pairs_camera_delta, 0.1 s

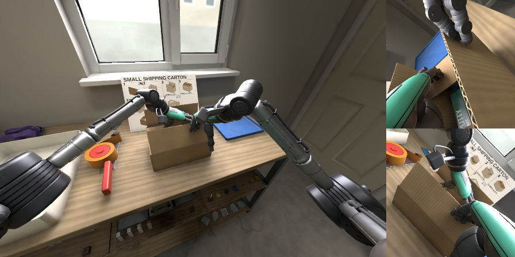R 28 32 454, -7 77 63, -57 -55 61, 96, tips 15 -9 124, 21 103 125, 4 100 126, -12 100 123, -28 102 104. L -77 12 604, -11 70 71, -89 25 -39, 96, tips 14 35 107, 21 -129 108, 3 -130 108, -12 -130 106, -30 -124 84. Base. Head -12 26. Camera 468, 4 -80 -60

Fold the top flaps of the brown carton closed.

R: position x=-2 y=-3 z=+6 rotation rx=+0.1 ry=+0.0 rz=+0.1 thumb thumb_x=+0 thumb_y=+1 thumb_z=+0 index index_x=+0 index_y=+0 index_z=+0 middle middle_x=+0 middle_y=+4 middle_z=-1 ring ring_x=-1 ring_y=+6 ring_z=-2 little little_x=+0 little_y=+0 little_z=+0 | L: position x=-1 y=+4 z=+4 rotation rx=-0.3 ry=+0.1 rz=-0.1 thumb thumb_x=+2 thumb_y=-1 thumb_z=+1 index index_x=+1 index_y=+0 index_z=+1 middle middle_x=+1 middle_y=+0 middle_z=+1 ring ring_x=+0 ring_y=+0 ring_z=+0 little little_x=+0 little_y=+0 little_z=+0 | base forward=+0 left=+0 turn_left=+0.0
